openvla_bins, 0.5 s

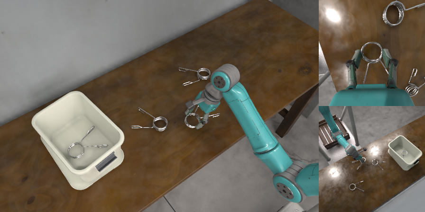R 133 48 1085, -34 60 72, -54 -75 37, 58. Camera 961, 0 -59 -81

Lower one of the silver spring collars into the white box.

69 117 74 156 80 95 117
